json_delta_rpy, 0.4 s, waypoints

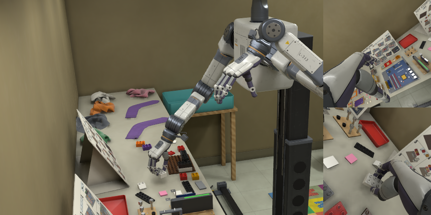R 504 -32 52, 0 0 -100, 93 38 0, 26, tips 15 27 124, 24 68 125, 7 68 125, -10 40 58, -21 40 53. L 311 451 537, 0 0 -100, -100 0 0, 96, tips 15 12 123, 21 -106 124, 4 -106 125, -13 -107 122, -28 -104 102. Base. Camera 715 1605 948, -14 -93 -34, -98 17 -7

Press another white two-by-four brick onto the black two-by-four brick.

{"right": {"position": {"x": -34.4, "y": -15.0, "z": 15.0}, "rotation": {"roll": 0.4, "pitch": 0.1, "yaw": 17.6}, "grip": 0.11, "thumb": {"thumb_x": 3.2, "thumb_y": 31.3, "thumb_z": -12.3}, "index": {"index_x": -2.2, "index_y": -16.9, "index_z": -5.0}, "middle": {"middle_x": -1.4, "middle_y": -16.4, "middle_z": -6.9}, "ring": {"ring_x": 0.0, "ring_y": 0.9, "ring_z": -1.7}, "little": {"little_x": -0.1, "little_y": 1.2, "little_z": -2.3}}, "left": {"position": {"x": -0.2, "y": 0.1, "z": 0.1}}, "base": {"forward": 0.0, "left": -0.2, "turn_left": 0.0}}
